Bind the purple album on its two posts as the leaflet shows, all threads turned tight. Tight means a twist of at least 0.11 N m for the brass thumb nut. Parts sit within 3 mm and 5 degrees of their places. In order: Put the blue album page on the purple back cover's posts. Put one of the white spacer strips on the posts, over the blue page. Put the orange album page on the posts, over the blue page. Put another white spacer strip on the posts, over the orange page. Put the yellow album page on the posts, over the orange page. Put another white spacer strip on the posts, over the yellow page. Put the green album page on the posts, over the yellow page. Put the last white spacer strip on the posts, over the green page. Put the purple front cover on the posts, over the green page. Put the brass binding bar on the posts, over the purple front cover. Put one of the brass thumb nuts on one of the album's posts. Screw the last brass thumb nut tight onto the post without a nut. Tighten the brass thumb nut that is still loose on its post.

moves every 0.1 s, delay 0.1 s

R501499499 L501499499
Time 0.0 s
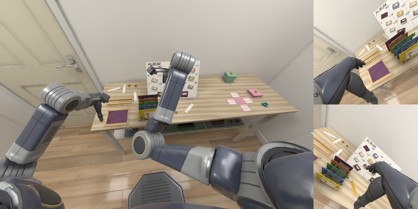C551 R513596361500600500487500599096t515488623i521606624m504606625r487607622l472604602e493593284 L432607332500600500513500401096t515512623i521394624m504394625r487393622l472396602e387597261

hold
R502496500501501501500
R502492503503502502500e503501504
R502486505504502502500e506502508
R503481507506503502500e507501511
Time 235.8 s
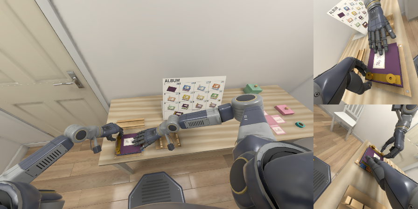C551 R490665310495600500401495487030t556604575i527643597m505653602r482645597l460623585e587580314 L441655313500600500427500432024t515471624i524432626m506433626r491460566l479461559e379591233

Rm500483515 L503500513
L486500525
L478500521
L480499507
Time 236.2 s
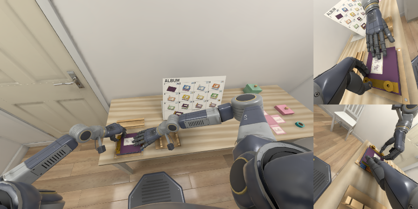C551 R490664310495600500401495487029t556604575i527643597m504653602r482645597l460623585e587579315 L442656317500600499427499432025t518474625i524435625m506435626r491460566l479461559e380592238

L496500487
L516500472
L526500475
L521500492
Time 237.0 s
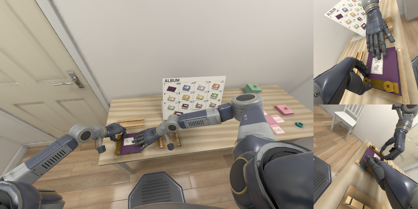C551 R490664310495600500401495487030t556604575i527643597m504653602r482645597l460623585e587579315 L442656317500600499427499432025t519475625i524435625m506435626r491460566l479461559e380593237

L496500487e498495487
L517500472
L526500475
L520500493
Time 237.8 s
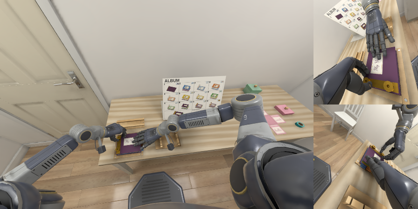C551 R490665310495600500401495487030t556604575i527643597m503653602r482645597l460623585e587580315 L442656317500600499427499432025t519475625i524435625m506435626r491460566l479461559e380593237

L496500488
Rm500484514 L516500472
L526500474
L520499493
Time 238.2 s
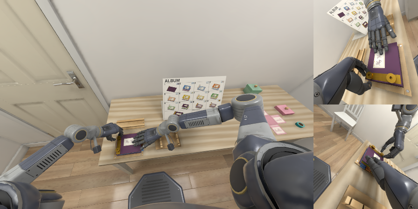C551 R490664310495600500401495487029t556604575i527643597m505653602r482645597l460623585e588580314 L441656313500600500427500432025t515472624i524432626m506433626r491460566l479461559e380592232

L504499512
R504506501 L485500525
L478500521
R504507500 L480499508
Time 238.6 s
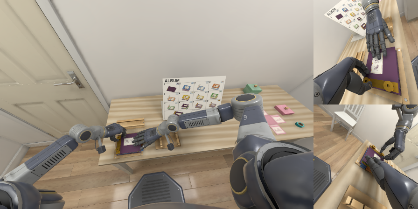C551 R490664310495600500401495487029t556604575i527643597m504653602r482645597l460623585e587579315 L442656317500600499427499432025t518475625i524435625m506435626r491460566l479461559e380593237

L496500488e498495488
L516500472
L525500474
R505506500m500485514 L520500493
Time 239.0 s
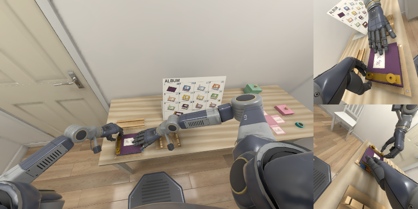C551 R490665310495600500401495487029t556604575i527643597m505653602r482645597l460623585e587580314 L441656313500600500427500432025t515472624i524432626m506433626r491460566l479461559e380592232

L504500513
L485500526
L478499521
L480499507
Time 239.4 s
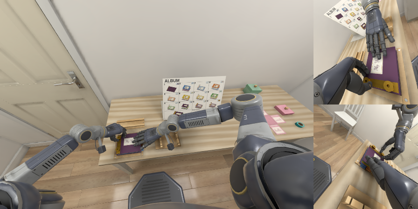C551 R490665310496600500401496487030t556604575i527643597m504653602r482645597l460623585e587580315 L442656317500600499427499432025t519475625i524435625m506435626r491460566l479461559e380593237

L496500487
L516499472
L524499474
L516500490
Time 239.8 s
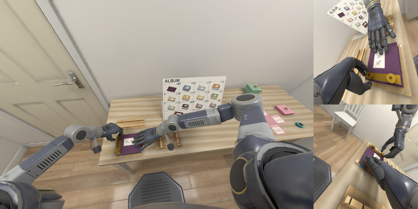C551 R490665310495600500401495487030t556604575i527643597m505653602r482645597l460623585e587579314 L441656313500600500427500432025t515472624i524432626m506433626r491460566l479461559e380593232

Rm499485515 L503500506
L493500513
Rm500484515 L491501511
R504507500 L495500505
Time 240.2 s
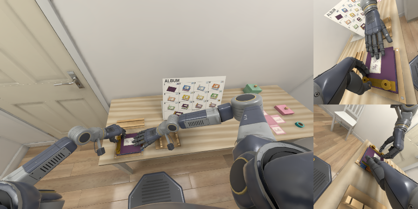C551 R490665310496600500401496487030t556604575i527643597m504654602r482645597l460623585e587579315 L443656314500600500427500432022t515472624i524435625m506435626r491460566l479461559e380594234

hold
Rm499485514
R504506500 Lt500499500
hold
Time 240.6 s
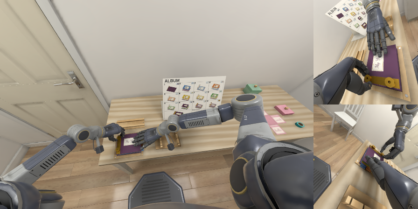C551 R490665310495600500401495487030t556604575i527643597m504653602r482645597l460623585e587580315 L441656315500600500427500432023t515472624i524435625m506435626r491460566l479461559e380593235

R504507500
Rm500486513 Lt500498500
L500500499t500499500i500503500m500505500
Li500504500m500506500
Rm500485513 L499500500500501500500i500504500m500506500
L499500500500509500500i500504500m500501499
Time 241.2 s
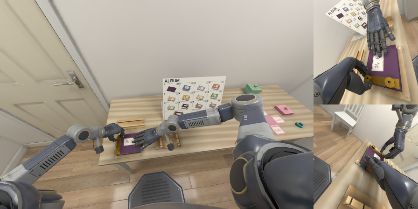C551 R490665310495600500401495487030t556604575i527643597m504654602r482645597l460623585e587580315 L441656315500600500427500432019t515472625i524438625m506439626r491460566l479461559e380593234

L499500500500517500500t500498500i500499500m500502499
Rm501485514 L500500499500521500500t501490498i499504499m500506498r500500499l500500499
Rm501484515 L500500499500522500500t502482494i499508497m500510496r500500497l500500497
L501499499500522500500t501484495m500509496l501500497e499496519
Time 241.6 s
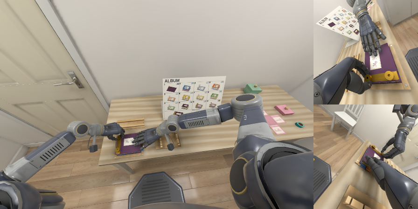C551 R490665310495600500401495487030t556604575i527643597m504654601r482645597l460623585e587580315 L441656315500600500412500453016t516470624i524438625m506440626r491460565l479461559e379591239

L501499498500522500500r500500497
Rm500484515 L501499498500522500500t498485495i498508497r499500497l501499498
L501499498500522500500t497483494i498509497m500509496l500500498
L501499498500522500500t497481493i498510496m500510495r500500497l500500498
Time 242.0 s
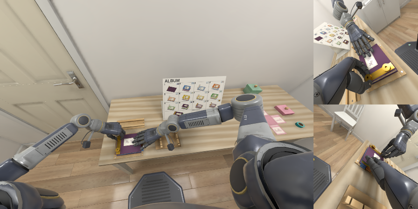C551 R490665310495600500401495487030t556604575i527643597m505654601r482645597l460623585e587580314 L441656315500600500401500485014t518469624i524438625m506441625r490460561l479460555e379590247

R504507500 L501499498500522500500t497480493i498511496l500500498e502494524
Rm499484515 L501499498500522500500r500499497l500499498
L501499497499522500500l500499498
L501499497499522500500
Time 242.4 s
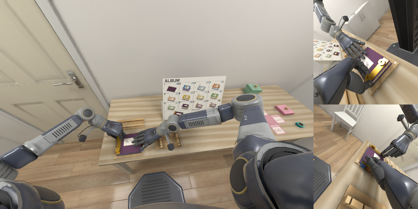C551 R490665310495600500401495487030t556604575i527643597m505654601r482645597l460623585e587580314 L441656315500600500402500518014t518469624i524439625m506442625r490459558l479460553e380588257

L501499497500523501500t495479493r500499499l500499499
Rm499483516 L500499497500523501500
L500499498500521500500t493479492i499509497r500499499l500499499e507493522
L500499499500512500500
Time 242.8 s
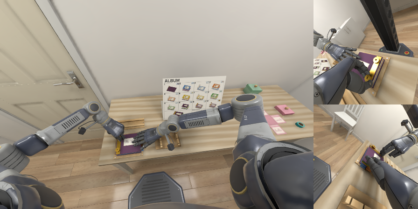C551 R490665310495600500401495487030t556604575i527643597m504654602r482645597l460623585e587580314 L441656315500600500413500549014t520470624i523440624m506441625r490458557l478459552e383587266

L500499499500504500500
Lt492479492r499499499
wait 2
Lt495489497i499504499m500505498
L500499499500499500500t501500500i499500500m500501500
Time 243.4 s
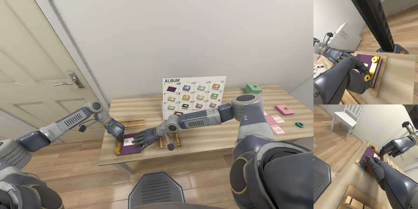C551 R490665310495600500401495487030t556604575i527643597m505653602r482645597l460623585e587580314 L441656315500600500417500555014t519470624i524440625m506441625r490457556l478458551e384586269

L500499499500496500500t500501500i500499500m500499500r501500500
L500500500500492501500t500502500i500497500m500497500
L500500500500479501500t499503500i501496500m500496500
Rm499483515 L500500500500465500500t499503500e489506466
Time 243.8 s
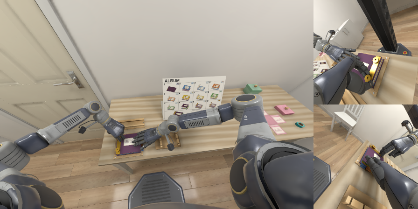C551 R490665310495600500401495487030t556604575i527643597m504653602r482645597l460623585e587580314 L441656315499600500411500545020t520472624i523437625m506438625r490457556l478458551e383587268

L500500499500460500500t498502500m500495500r499501502l500501501
L499500499500459500500t497500500i500498500r499502504l500502504
Rm499484515 L500499500501459500500t497500500m500497500l501503504e494504460
L500499500501459500500t497500500r500501506l501501505
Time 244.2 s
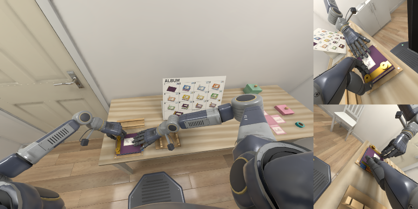C551 R490664310495600500401495487029t556604575i527643597m504653602r482645597l460623585e587580315 L441656315499600500401499485026t518474624i524434625m506433625r490459559l478460553e380590251

R505507501 L500500500500459500500i500499501
L500500500500462500500r500500504l500500503
Rm500484515 L501499500500476499500e501501486
Lr500500502l500500502
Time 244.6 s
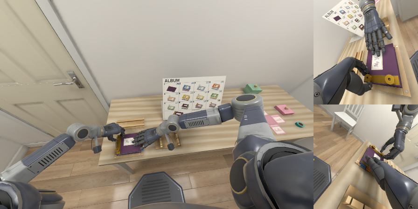C551 R490665310495600500401495487030t556604575i527643597m504653602r482645597l460623585e587580315 L441656315500600500425500434027t515475624i524432626m506433625r490460564l478461558e379591237

hold
Ll501500501
L500500499t500495500i500506500m500504500
Li500507500m500505500
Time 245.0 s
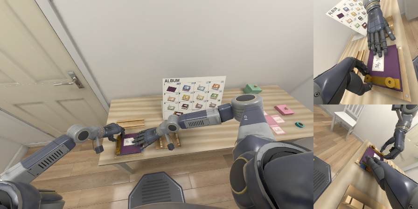C551 R490665310495600500401495487030t556604575i527643597m505654602r482645597l460623585e587580314 L441656315500600500427500432027t515474624i524433626m506433625r490460566l479461560e379591236

Lt500495500i500507500m500505500
Lt499500500i500507500m500505500
Lt500499499i499503499m500501499
Lt501490497i499506498m500504498r500500499l500500499
L499500499t502480494i498508496m499507496r500500497l500500497
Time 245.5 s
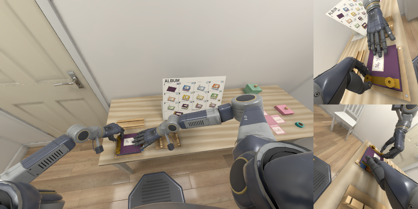C551 R490665310495600500401495487030t556604575i527643597m504654602r482645597l460623585e587580314 L441656315500600500427500432018t515472624i524440626m506438625r490460566l479461560e379591236

Rm499483515 Lt502476492i498511496m499510496l501500497
L500499500500501500500i498512496r500500497
L500499500500509500500m500510496r500500497l501499498
L500499500500518500500l500500498
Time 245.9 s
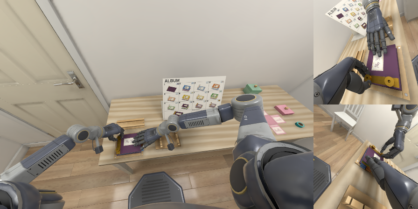C551 R490665310495600500401495487029t556604575i527643597m504653602r482645597l460623585e587580315 L441656315500600500425500434014t515468624i525440626m506439625r490460562l479461556e379591236

L501499500500521500500i497513495r500500497l500500498
L501499499500522500500l500500498
L501499498500522500500t498479492r500499497l500499498
L501499498500522500500
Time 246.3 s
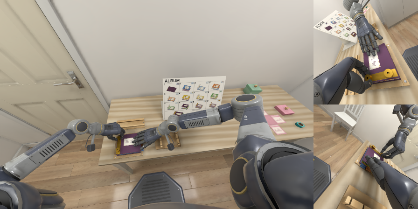C551 R490665310495600500401495487029t556604575i527643597m504653602r482645597l460623585e587580314 L441656315500600500408500461013t519468624i525440626m506440625r490460559l479460554e378589242

L500500499500522500500
L500499500500522500500t495480492r500499498l500499498
Rm500484514 L500499500500522500500e502496523
L500499500500522500500t493481493i497511496r500499499
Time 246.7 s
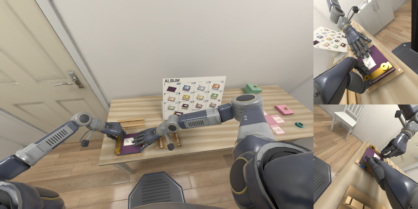C551 R490665310495600500401495487029t556604575i527643597m504653602r482645597l460623585e587580315 L441656315500600500400500493012t521467623i525442625m505439625r490459557l478459552e379589250

L501499500500522501500
L501499499500522501500t490481493r499498499l500499500
L500499499500522500500e506494524
Rm500484515 L500499500500522500500t488481493i498510496
